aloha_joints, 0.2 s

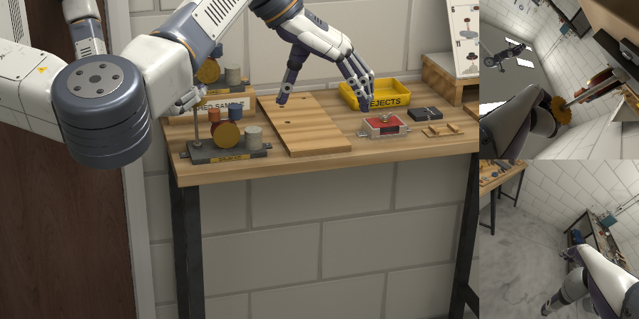R joints 82 25 -69 95 -130 92 -118, 621 -64 343, 0 0 -100, 100 0 0, 96, tips 15 -12 123, 21 106 124, 4 106 125, -13 107 122, -28 104 102. L joints -8 74 -65 108 85 89 -124, 365 430 154, 74 62 24, -60 78 -17, 0, tips 15 -41 121, 17 -51 123, 6 -46 62, -10 -43 56, -22 -42 51. Torso joints 859. Base. Camera 604 -1065 757, -9 88 -46, 100 10 -2
[-0.145, 1.289, -1.142, 1.891, 1.479, 1.553, -2.161, 0.00, 0.015, -0.041, 0.121, 0.017, -0.051, 0.123, 0.006, -0.046, 0.062, -0.010, -0.043, 0.056, -0.022, -0.042, 0.051, 1.426, 0.444, -1.206, 1.667, -2.268, 1.598, -2.063, 1.00, 0.015, -0.012, 0.123, 0.021, 0.106, 0.124, 0.004, 0.106, 0.125, -0.013, 0.107, 0.122, -0.028, 0.104, 0.102, 0.859, 0.000, 0.000, 0.000]

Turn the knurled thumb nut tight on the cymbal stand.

[-0.137, 1.341, -1.167, 1.826, 1.340, 1.502, -1.996, 0.00, 0.020, -0.066, 0.109, 0.022, -0.028, 0.110, 0.006, -0.046, 0.062, -0.011, -0.043, 0.056, -0.022, -0.042, 0.051, 1.427, 0.442, -1.206, 1.663, -2.268, 1.598, -2.064, 1.00, 0.015, -0.012, 0.123, 0.021, 0.106, 0.124, 0.004, 0.106, 0.125, -0.013, 0.107, 0.122, -0.028, 0.104, 0.102, 0.859, 0.000, 0.000, 0.000]
